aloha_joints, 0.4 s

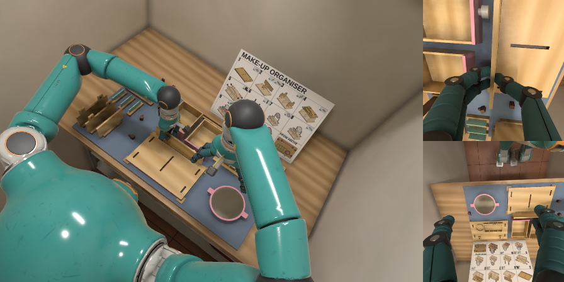R joints 23 146 35 110 -28 91 136, 311 -204 363, 0 0 -100, 0 100 0, 126, tips 0 -75 146, 12 74 147, -12 74 147. L joints 107 50 -73 109 -90 88 -97, 459 56 98, 8 -1 -100, -100 1 -8, 0, tips 0 8 145, 12 -9 146, -12 -9 146. Torso joints 421. Base. Camera -35 -266 1020, 52 17 -84, 54 -82 17
[1.874, 0.867, -1.277, 1.909, -1.576, 1.537, -1.693, 0.00, 0.000, 0.008, 0.145, 0.012, -0.009, 0.146, -0.012, -0.009, 0.146, 0.394, 2.555, 0.611, 1.927, -0.486, 1.594, 2.381, 1.00, 0.000, -0.075, 0.146, 0.012, 0.074, 0.147, -0.012, 0.074, 0.147, 0.421, 0.000, 0.000, 0.000]

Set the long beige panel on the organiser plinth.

[1.859, 0.867, -1.284, 1.918, -1.599, 1.522, -1.695, 0.00, 0.000, -0.019, 0.128, 0.012, 0.014, 0.133, -0.012, 0.013, 0.134, 0.393, 2.555, 0.611, 1.927, -0.486, 1.594, 2.380, 1.00, 0.000, -0.075, 0.146, 0.012, 0.074, 0.147, -0.012, 0.074, 0.147, 0.421, 0.000, 0.000, 0.000]
